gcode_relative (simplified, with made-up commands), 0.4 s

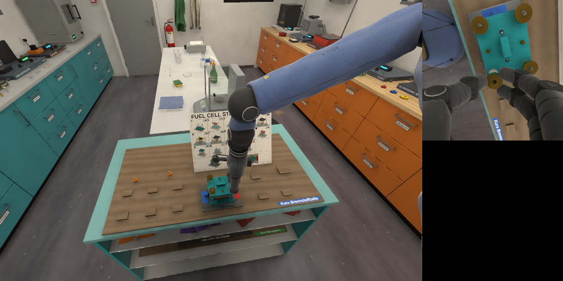R 540 -124 155, 1 0 -100, 98 -22 1, 15, tips 0 -19 177, 15 19 178, -15 18 178. Base. Head -4 42. Camera 140 -11 754, 74 -4 -67, -6 -100 0

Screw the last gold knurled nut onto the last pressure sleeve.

G91 G1 X0.5 Y0.0 Z-1.3 A0.0 B0.0 C0.0 S0.3
M100 (thumb) 0.0 -1.6 0.5
